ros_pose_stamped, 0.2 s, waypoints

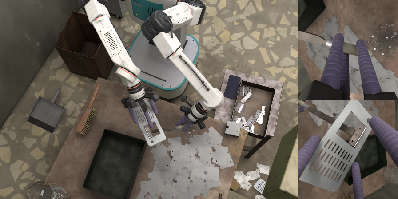R 700 287 1012, 42 51 -75, 47 58 66, 100. L 618 419 861, 46 -38 -80, -85 7 -52, 29. Camera 1058 568 2361, -31 -22 -93, -44 90 -7
right_pose: {position: {x: 0.7004, y: 0.2869, z: 1.0117}, orientation: {x: 0.313, y: 0.881, z: 0.333, w: 0.123}}
right_gripper: {position: 0.1000}
left_pose: {position: {x: 0.6177, y: 0.4187, z: 0.8610}, orientation: {x: -0.609, y: 0.728, z: -0.311, w: 0.057}}
left_gripper: {position: 0.0289}

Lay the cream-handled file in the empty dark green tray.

right_pose: {position: {x: 0.7003, y: 0.2869, z: 1.0122}, orientation: {x: 0.313, y: 0.881, z: 0.333, w: 0.123}}
right_gripper: {position: 0.0920}
left_pose: {position: {x: 0.6193, y: 0.4155, z: 0.8695}, orientation: {x: -0.608, y: 0.727, z: -0.313, w: 0.057}}
left_gripper: {position: 0.0194}
